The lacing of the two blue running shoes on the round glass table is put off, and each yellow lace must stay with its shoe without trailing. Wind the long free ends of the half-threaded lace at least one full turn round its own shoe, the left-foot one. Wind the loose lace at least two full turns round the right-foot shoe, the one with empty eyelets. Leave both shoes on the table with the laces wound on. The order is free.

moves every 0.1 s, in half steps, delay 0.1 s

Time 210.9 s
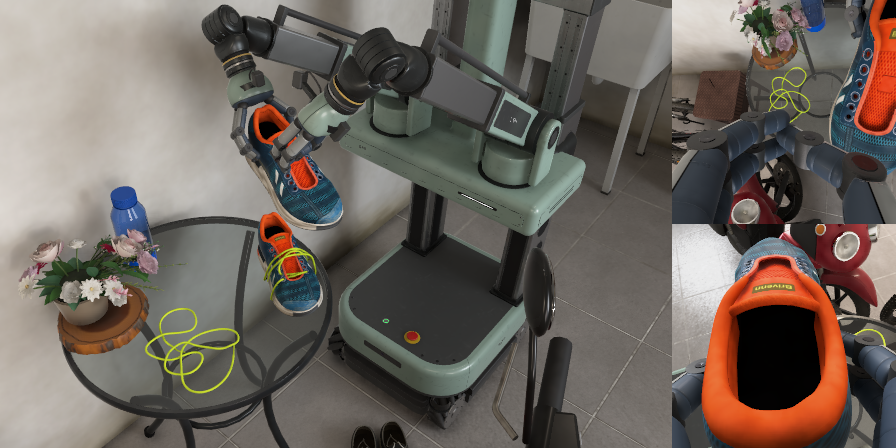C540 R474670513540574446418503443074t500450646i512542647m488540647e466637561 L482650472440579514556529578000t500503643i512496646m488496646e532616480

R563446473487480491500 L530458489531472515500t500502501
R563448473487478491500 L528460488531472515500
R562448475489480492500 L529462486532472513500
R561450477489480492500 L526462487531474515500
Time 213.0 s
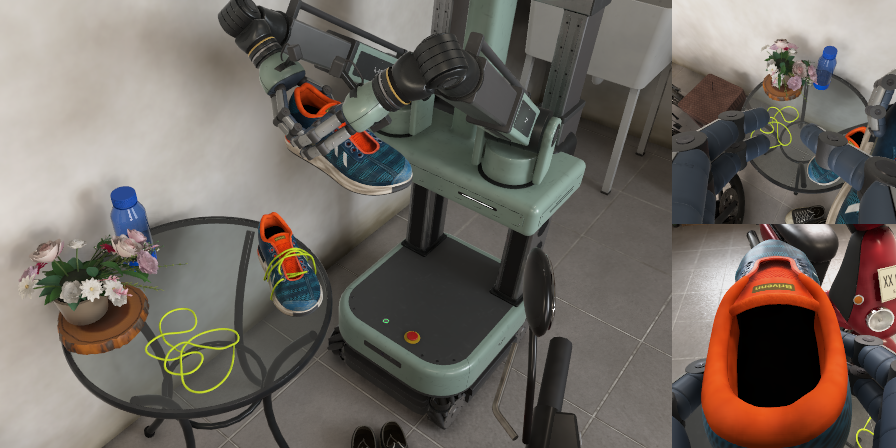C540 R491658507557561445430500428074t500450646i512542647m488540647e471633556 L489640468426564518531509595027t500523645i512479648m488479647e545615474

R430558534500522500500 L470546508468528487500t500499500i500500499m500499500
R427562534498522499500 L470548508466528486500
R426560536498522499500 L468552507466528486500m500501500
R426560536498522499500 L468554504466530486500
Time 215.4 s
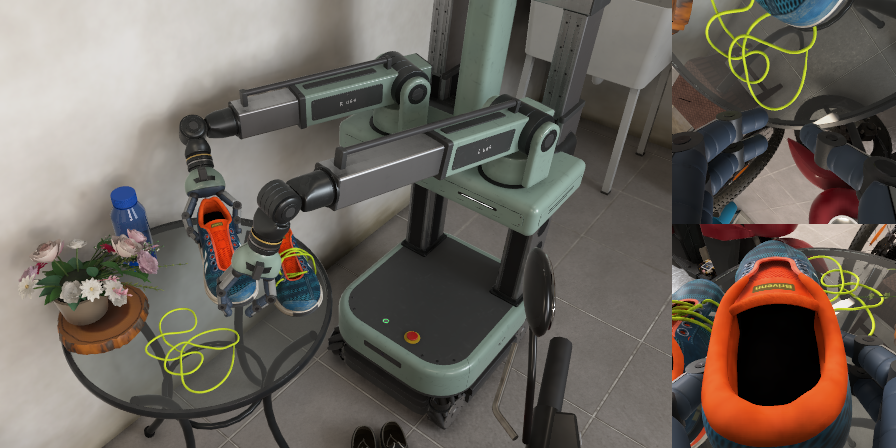C540 R434741528524560424404500470074t500450646i512542647m488540647e442703585 L455735464465592484593536504024t500521645i512480647m488480647e496681489

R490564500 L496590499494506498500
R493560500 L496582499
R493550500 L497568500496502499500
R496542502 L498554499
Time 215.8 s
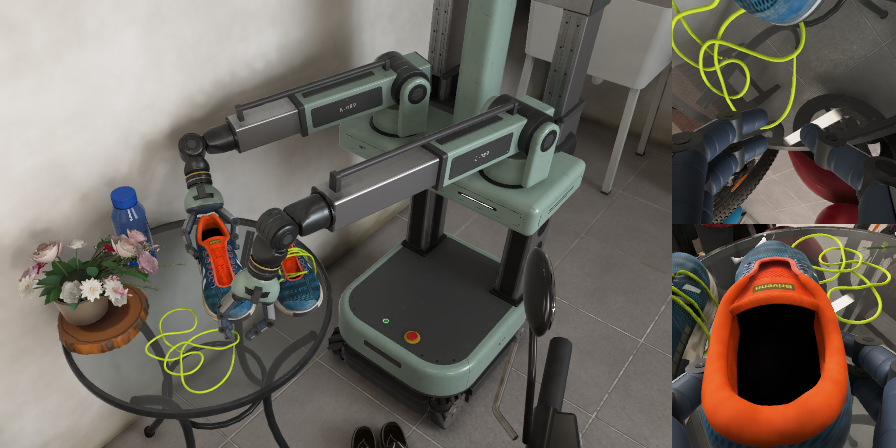C540 R432752528524560424404500471074t500450646i512542647m488540647e440712584 L454750463466592482594535500024t500521645i512480647m488480647e495694490

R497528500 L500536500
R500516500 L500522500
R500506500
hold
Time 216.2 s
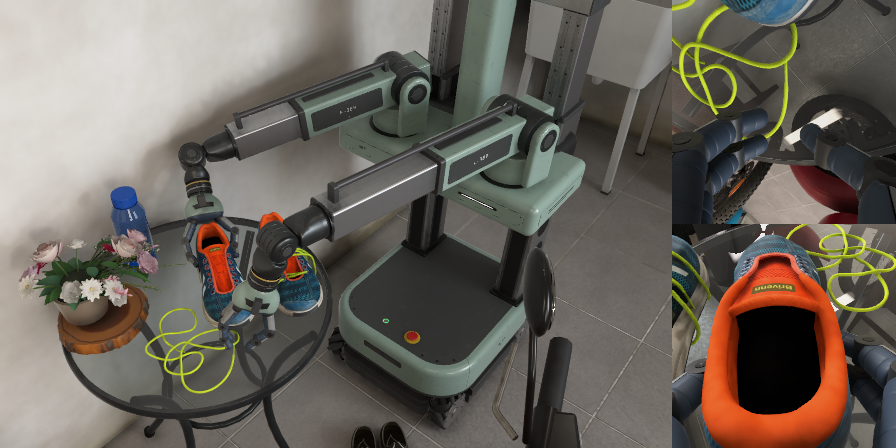C540 R432757528524560424404500471074t500450646i512542647m488540647e440716584 L454756463466592481594534499024t500521645i512480647m488480647e494699490

hold
R500500500t500521498i500484497m500484497 L496506495
Rt500507500i500494499m500494499 L491516491
Rt500499500i500501500m500501500 L484530484
Rt500497500i500503500m500503500 L481538482
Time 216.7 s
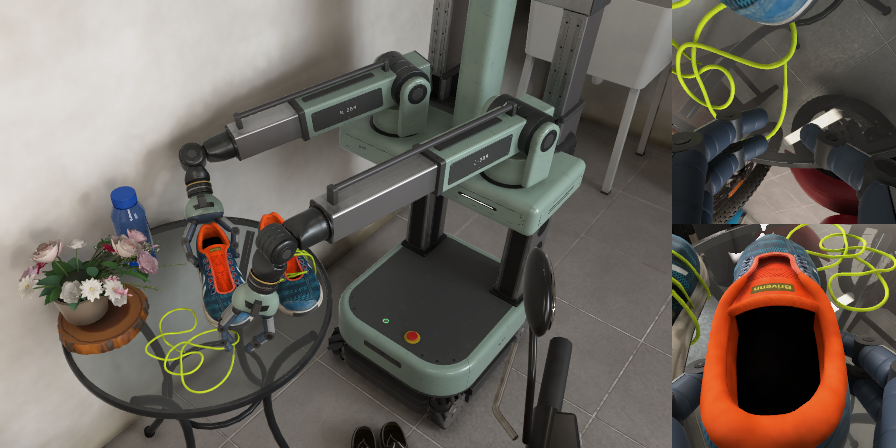C540 R432757528524560424404500471075t500449645i512542647m488540646e440716584 L453758463466592481594534499024t500521645i512480647m488480647e493701489

Rt500496500i500505500m500505500 L482540485
Rt500485500i500520500m500522500 L486536488t500496500i500505500m500506500
Rt500484500i500520500 L490526493
Rt500491500i500516500m500517500 L495518497t500496500i500505500m500506500
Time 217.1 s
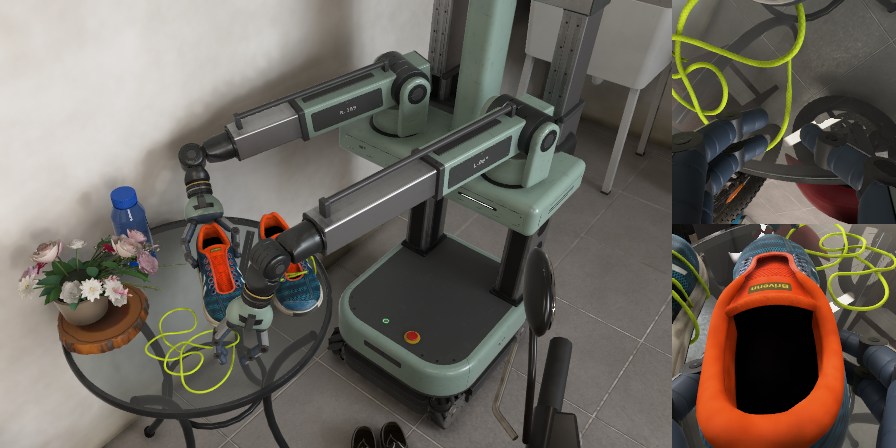C540 R432757528524560424404500471098t500439646i512554648m488554647e440716584 L450764460466592481594534499020t500519645i512482647m488482647e490707486

Ri500507499 L500512500t500496501i500505500m500506500
R502498501502500501500 L502512501t500497501i500505500m500506500
R499494504503500502500 L500512500t500498501i500505500m500506500
R499486509508500503500 L500512500t500498501i500505500m500506499
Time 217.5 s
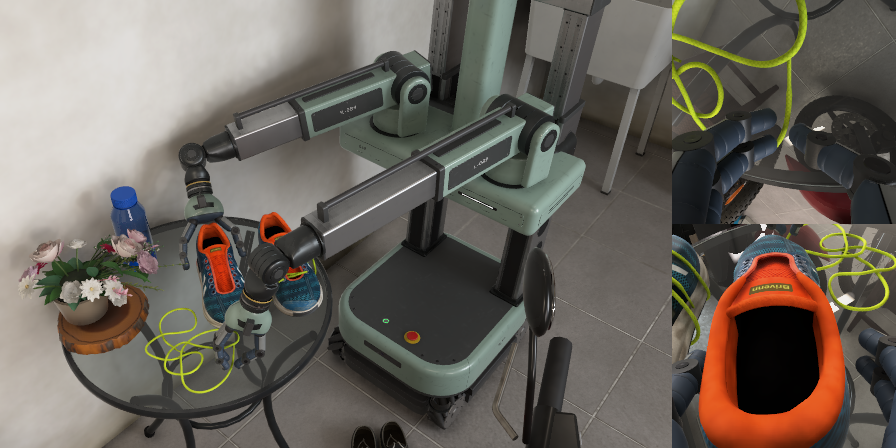C540 R432757528524560424404500471114t500434646i512565647m488565647e440716584 L449766460466592481594534499005t500510644i512488647m488489647e490708486

R493470520517500504500 Lt500499502i500505500m500506500
R491452530524500507500 L499510502t500499502i500505500m500504500
R490432532532500510500 Lt500500502i500505500
R492420529538500512500 Lt500500501i500504498m500504498
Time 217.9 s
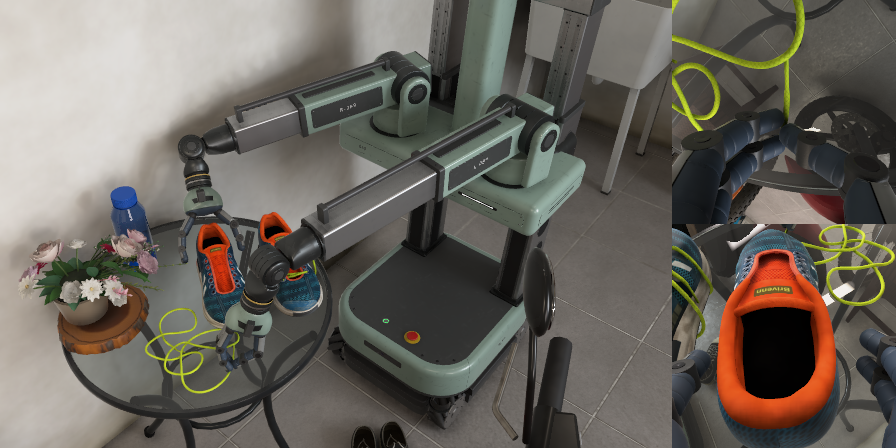C540 R431751532521569430404500471115t500433646i512565647m488565647e440705584 L449766460466592481594534499000t500504644i512493647m488494647e490708486

R495414518541500512500 Lt500492496i500511495m500512495
R498414510539500510500 Lt500484491i500517492m500518491
R498426503532500510500 Lt500482489i500518491m500519490
R500444500524500507500 Lt500484490m500517491
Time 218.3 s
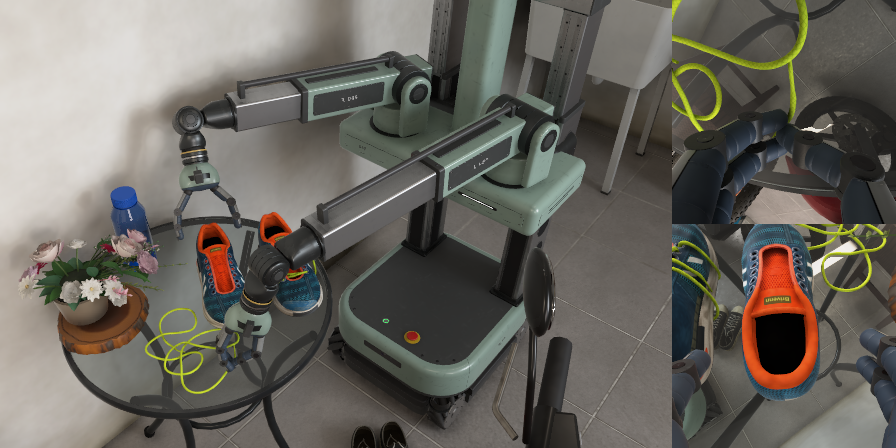C540 R430737536516584448404500471115t500433646i512565647m488565647e442686578 L449767460466592481594535499000t500501642i512496645m488498646e490709486

R500468500
hold
Li500515493
hold
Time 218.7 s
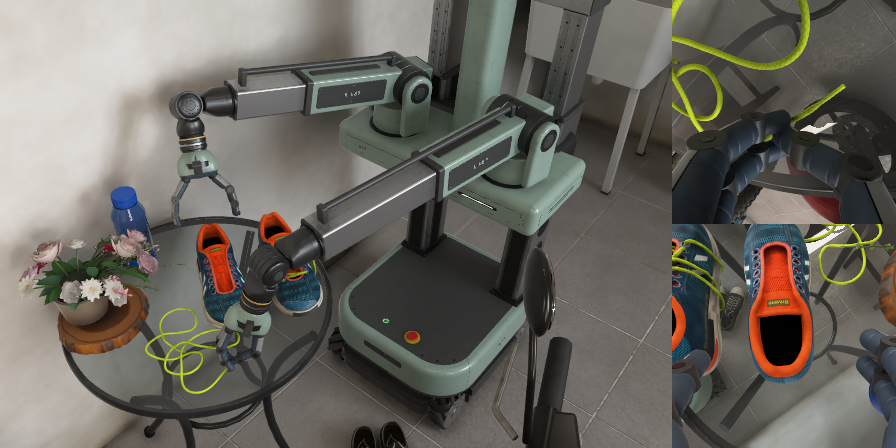C540 R429732536514588455404500471115t500433646i512565647m488565647e443682575 L449767460466592481594535500000t500500642i512497645m488499646e490709486

hold
L507506500501504498500
L513504499501508498500
L522504501500514497500
L529504504498522499500
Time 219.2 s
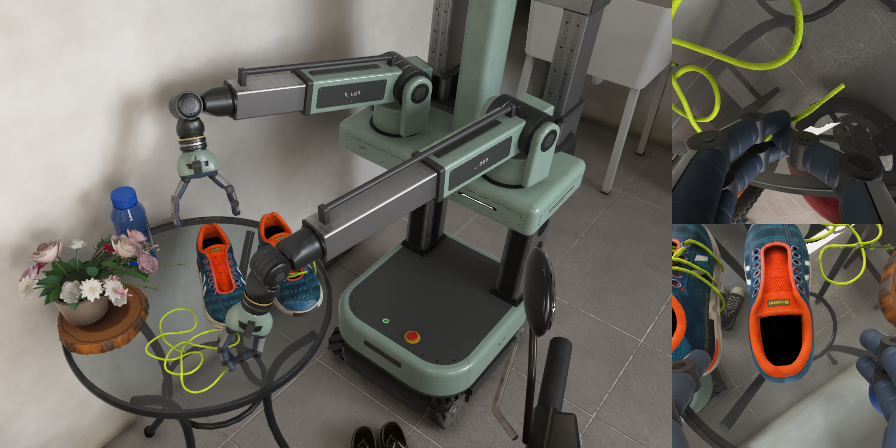C540 R429732536514588455404500471115t500433646i512565647m488565647e443682575 L450767460465592483594535496000t500500642i512497645m488499646e492708485

L533502506498528499500
L533502509500532500500
L531502507501536498500
L531504507501538498500
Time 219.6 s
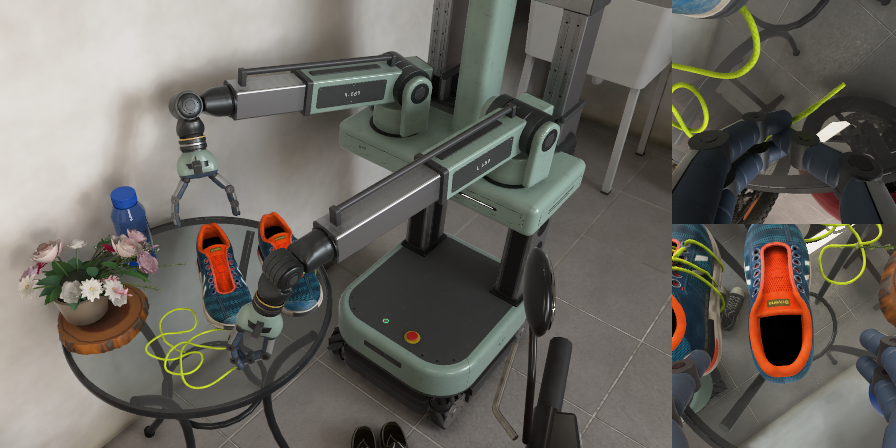C540 R429732536514588455404500471115t500433646i512565647m488565647e443682575 L456767461463592489592535480000t500500642i512498645m488499646e498708484

L529502508500538500500
L529504508500538500500
L529502508500538500500
L529502508498538499500
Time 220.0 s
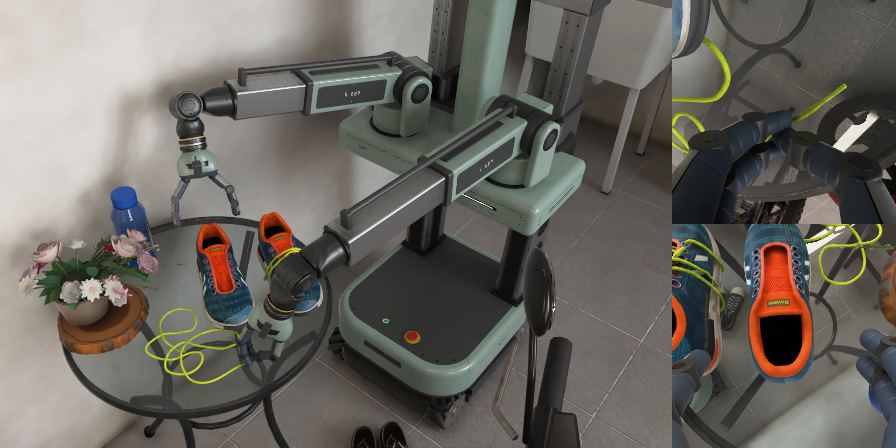C540 R429732536514588455404500471115t500433646i512565647m488565647e443682575 L460766462461592497585535460000t500500642i512498645m488499646e503708481

L528504510498538499500
L529504508500538500500
L530504506501538498500
L529504504501536498500
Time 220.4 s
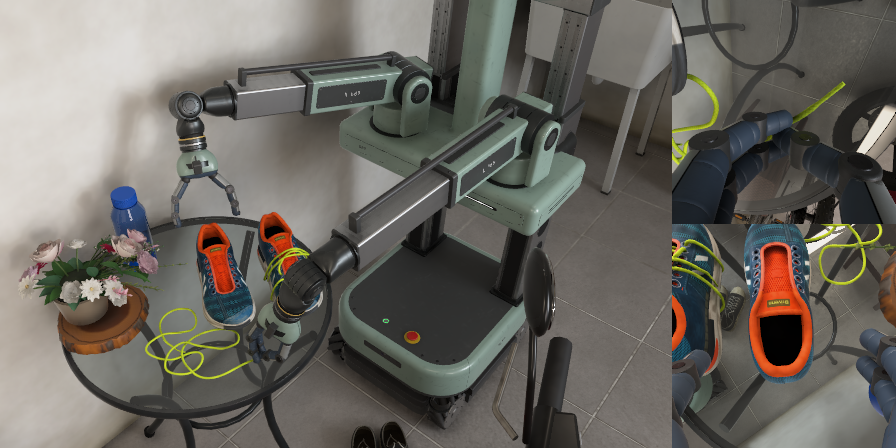C540 R429732536514588455404500471115t500433646i512565647m488565647e443682575 L465766464461592506574535442000t500500642i512498645m488499646e506708478

L528504502500536500500
L528504498500534500500
L530504496500534500500
L528504495498534499500
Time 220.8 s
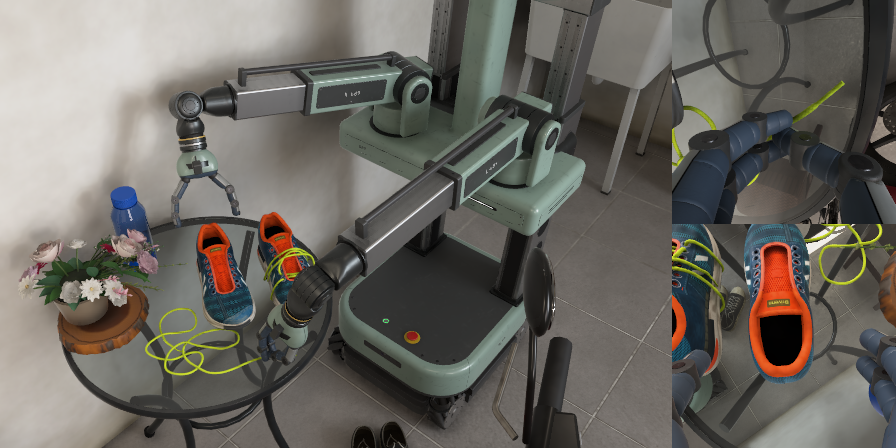C540 R429732536514588455404500471115t500433646i512565647m488565647e443682575 L469766464463592514560535428000t500500642i512498645m488499646e509708474

L527504497498532499500
L525504496500530500500
L521504495501524498500
L515504496501518498500
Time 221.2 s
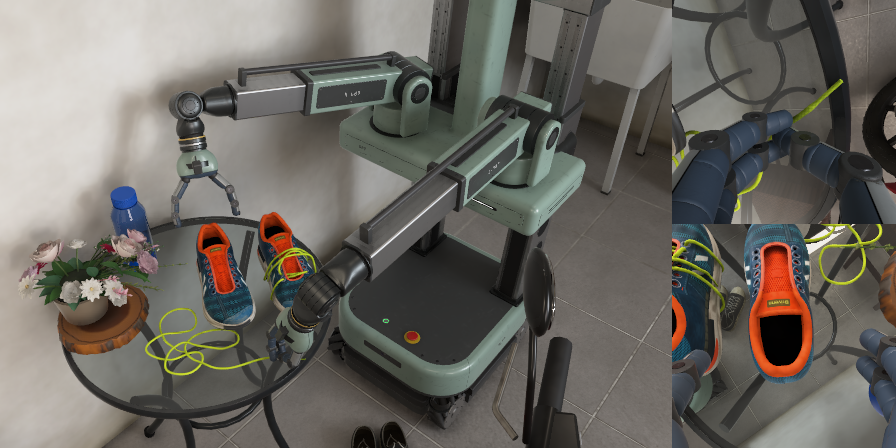C540 R429732536514588455404500471115t500433646i512565647m488565647e443682575 L473767464466592520547535419000t500500642i512498645m488499646e511708470

hold
hold
L504502501
hold
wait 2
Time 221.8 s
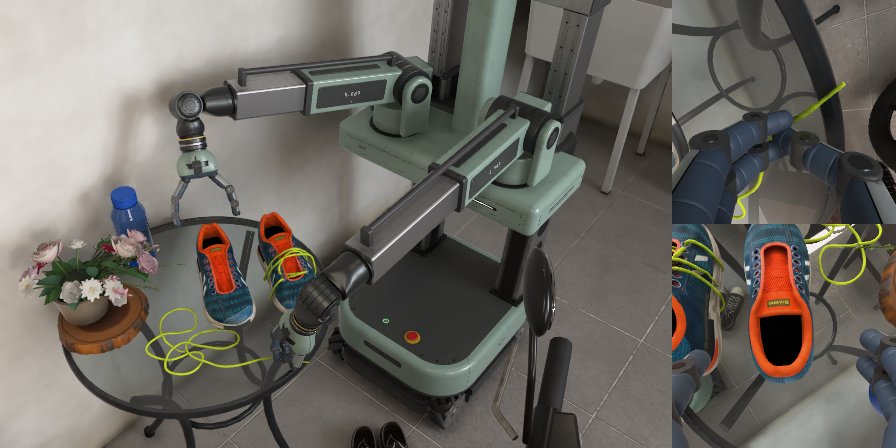C540 R429732536514588455404500471115t500433646i512565647m488565647e443682575 L474767463468592521544535417000t500500642i512498645m488499646e511708469

R503512492 L505502496
R506528485500498500500 L510502492
R511552474 L519502487
R514568466500496500500 L527502480
R516580460 L534502475
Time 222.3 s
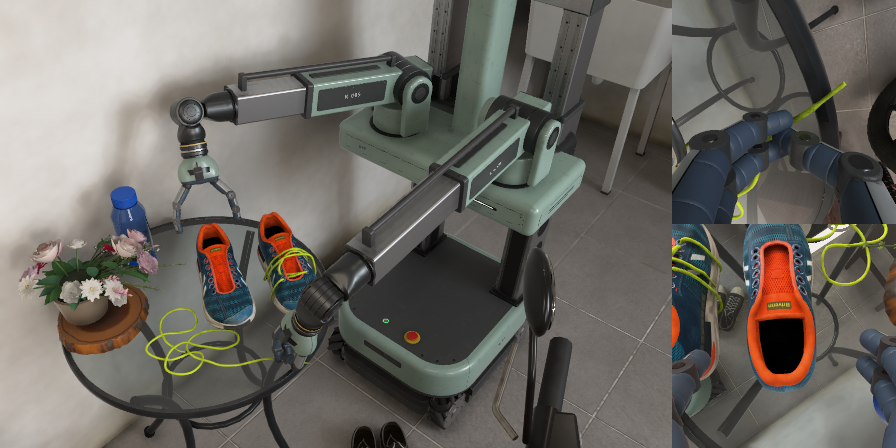C540 R431738533514588455405500470115t500433646i512565647m488565647e444688572 L476767462468592521544535417000t500500642i512498645m488499646e513708467

R515580457 L540502472
R514572463500498500500 L543500469
R512558469 L546500466
R509544477 L543500467
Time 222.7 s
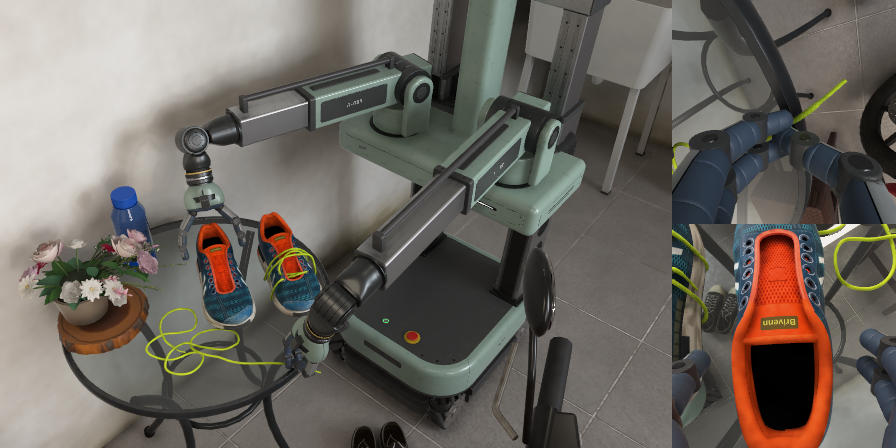C540 R433752526515588455405500468115t500433646i512565647m488565647e445699566 L483767457468592521544535417000t500500642i512499645m488499646e519708463

R507532483t500507500i500494500m500495500 L538498470
R505520489t500513500i500488500m500489500 L531496477
R503512492i500488500m500489500 L523496484
R501506496t500508500i500488500m500489500 Lm500514492
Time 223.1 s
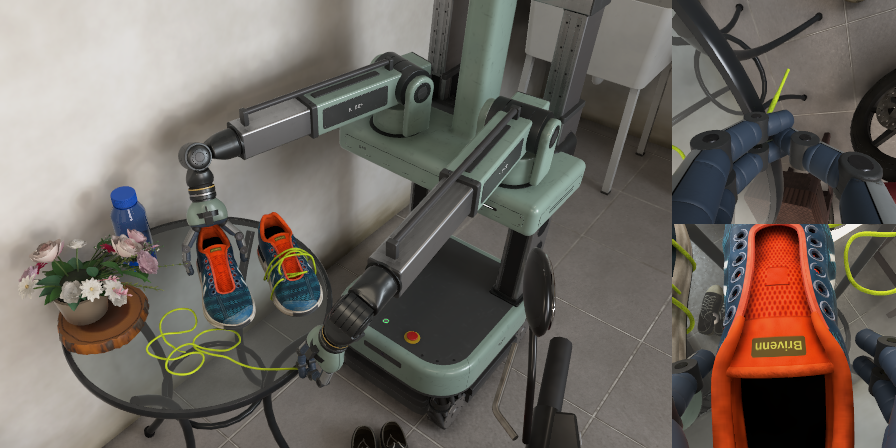C540 R434757523515588455405500468098t500442646i512557647m488558647e446703564 L489767452468592521544535417000t500500642i512499645m488499646e524708459

Rt500504500i500488500m500489500 L505498496
Rt500504500i500488500m500489500
Rt500505500i500488500m500489500 Lt500491495i500509495m500510494
Rt500508500i500501500m500489500 Lt500497498i500504498m500505497
